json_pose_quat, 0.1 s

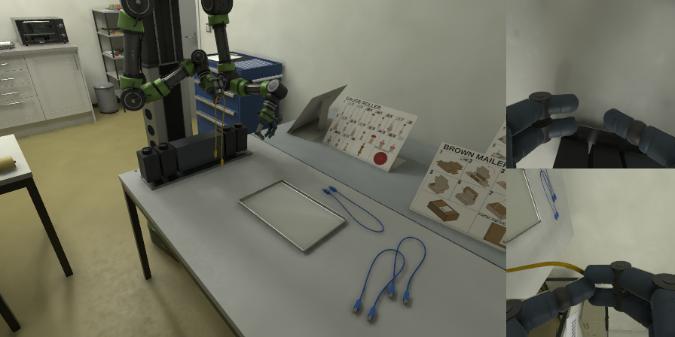R 388 -88 1105, 92 -36 -14, 13 -5 99, 0, tips 0 -5 127, 12 3 129, -12 4 130. L 495 101 871, 0 0 -100, -5 -100 0, 22, tips 0 20 129, 12 -19 131, -12 -19 131. Base. Camera 1242 -967 1479, -52 68 -51, 78 62 3
{"right": {"position": [0.388, -0.088, 1.105], "rotation": [0.542, 0.623, 0.425, 0.371], "gripper": 0.000, "thumb": [0.000, -0.005, 0.127], "index": [0.012, 0.003, 0.129], "middle": [-0.012, 0.004, 0.130]}, "left": {"position": [0.495, 0.101, 0.871], "rotation": [0.001, -1.000, 0.026, 0.001], "gripper": 0.022, "thumb": [0.000, 0.020, 0.129], "index": [0.012, -0.019, 0.131], "middle": [-0.012, -0.019, 0.131]}, "base": [0.000, 0.000, 0.000]}

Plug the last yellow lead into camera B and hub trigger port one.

{"right": {"thumb": [0.000, 0.002, 0.122], "index": [0.012, -0.002, 0.126], "middle": [-0.012, -0.002, 0.125]}, "left": {"position": [0.495, 0.102, 0.871], "thumb": [0.000, 0.020, 0.130], "middle": [-0.012, -0.018, 0.131]}}
